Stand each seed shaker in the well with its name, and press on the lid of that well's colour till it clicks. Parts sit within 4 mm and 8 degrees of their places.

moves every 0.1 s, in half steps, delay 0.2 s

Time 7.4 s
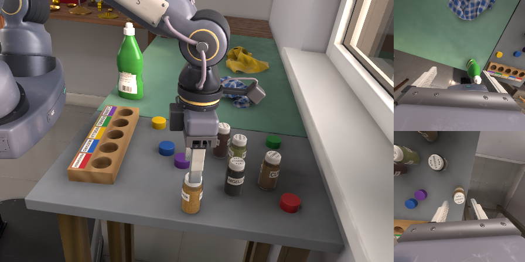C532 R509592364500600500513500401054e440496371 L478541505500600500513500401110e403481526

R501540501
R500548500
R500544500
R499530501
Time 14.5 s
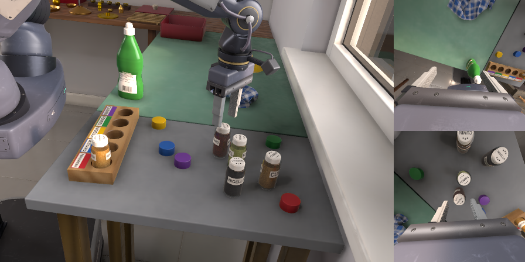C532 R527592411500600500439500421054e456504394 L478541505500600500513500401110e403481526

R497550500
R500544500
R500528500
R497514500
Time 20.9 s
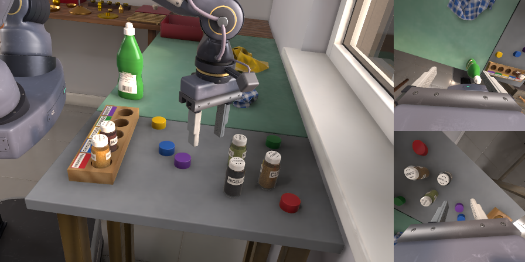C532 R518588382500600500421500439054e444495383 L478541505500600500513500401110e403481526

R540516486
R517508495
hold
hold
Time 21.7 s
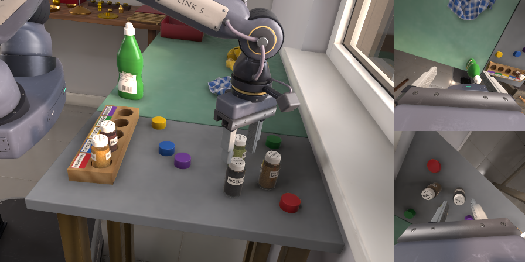C532 R531593378501600500421501439054e457507384 L478541505500600500513500401110e403481526

R497548500
R497544500
R499528501
R499512501
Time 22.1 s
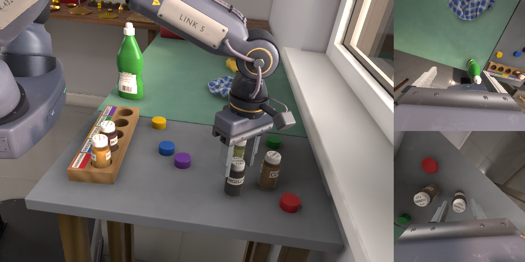C532 R531602378500600500421500439054e459510383 L478541505500600500513500401110e403481526

hold
R497498500
R497498500500500500480
hold
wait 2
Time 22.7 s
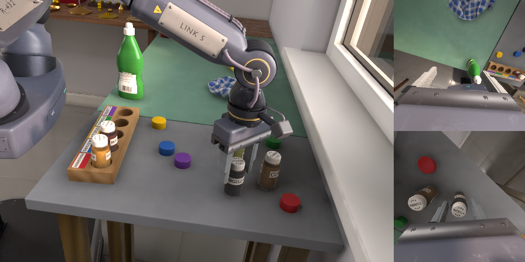C532 R531605378500600500421500439054e460512383 L478541505500600500513500401110e403481526

hold
hold
hold
hold
hold
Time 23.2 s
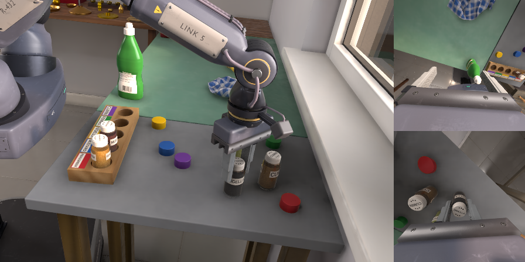C532 R531605378500600500421500439037e460512383 L478541505500600500513500401110e403481526

hold
R487488507
R473478515
R449466528
R429462539
R416460545
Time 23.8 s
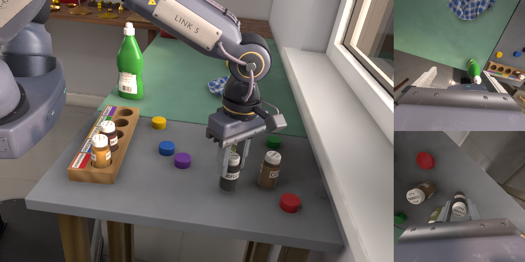C532 R527602380500600500421500439037e458509384 L478541505500600500513500401110e403481526

R410460548
R409462547
R407462548
R410464548
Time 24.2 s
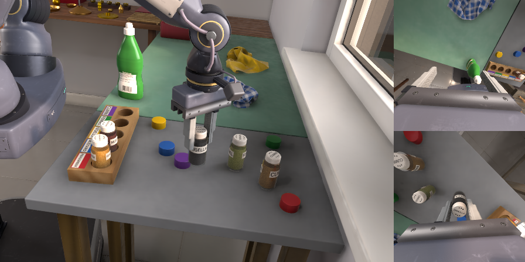C532 R509593390501600500421501439037e444494385 L478541505500600500513500401110e403481526

R409464550
R409466550
R409472550
R406482550
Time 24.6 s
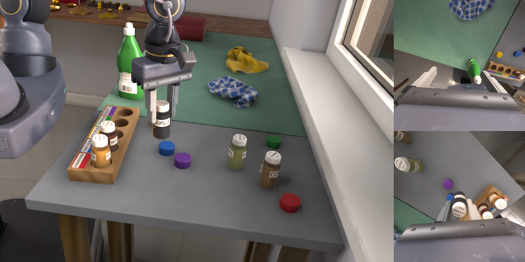C532 R489586400501600500421501439037e428484385 L478541505500600500513500401110e403481526

R407498548
R423526541
R440550533
R466550519
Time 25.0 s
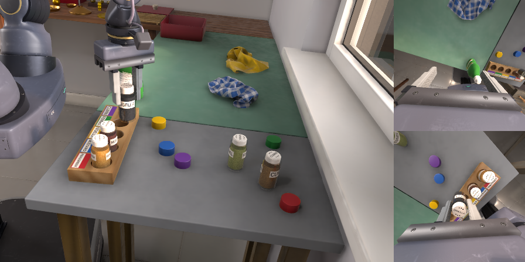C532 R470584411501600500421501439037e413480383 L478541505500600500513500401110e403481526

R483540508
R496520501
R499506499
hold
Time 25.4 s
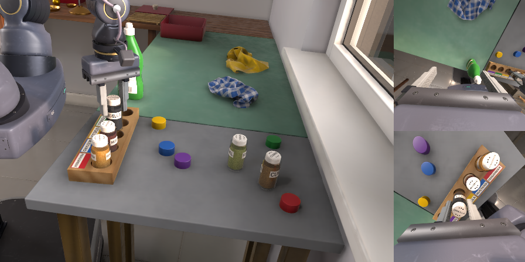C532 R464594414500600500421500439037e416480385 L478541505500600500513500401110e403481526

hold
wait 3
R500500500
hold
hold
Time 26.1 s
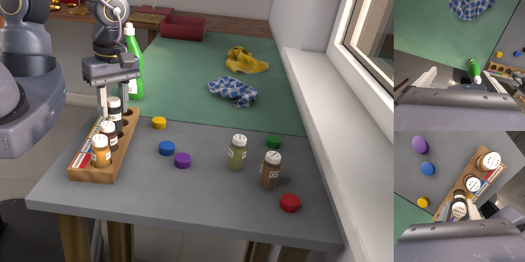C532 R464594414500600500421500439037e416480385 L478541505500600500513500401110e403481526

hold
R497506500
R497514500
R499524499
R499530499
